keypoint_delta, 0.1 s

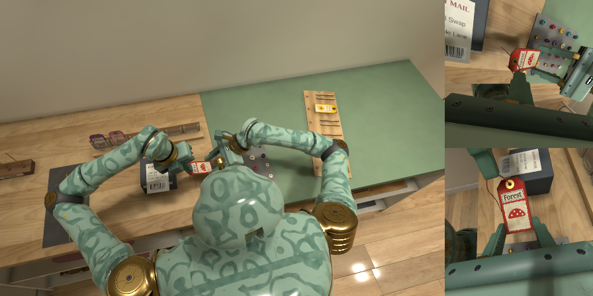R -21 850 427, -66 72 -19, -27 1 96, 49. L -90 793 388, 38 92 10, 88 -39 25, 0. Base. Camera 964, 2 86 51, 100 -2 0

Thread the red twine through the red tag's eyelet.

R500500500498500509502500491 L501500500522489507477509494 B500500500
